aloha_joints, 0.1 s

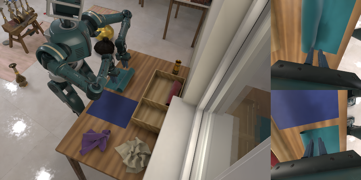R joints 74 10 -96 117 58 -94 18, 325 26 67, 26 0 -97, -97 0 -26, 16. L joints 75 65 -99 140 54 -78 166, 328 214 69, 25 -1 -97, -96 8 -25, 16. Torso joints 369. Base. Camera 772 -831 1102, -20 62 -76, 92 38 6
[1.317, 1.129, -1.723, 2.451, 0.950, -1.358, 2.891, 0.15, 1.297, 0.176, -1.682, 2.047, 1.011, -1.642, 0.310, 0.15, 0.369, 0.000, 0.000, 0.000]

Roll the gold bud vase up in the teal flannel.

[1.368, 1.123, -1.694, 2.427, 1.087, -1.383, 2.762, 0.15, 1.311, 0.185, -1.623, 2.027, 1.107, -1.651, 0.268, 0.15, 0.369, 0.000, 0.000, 0.000]
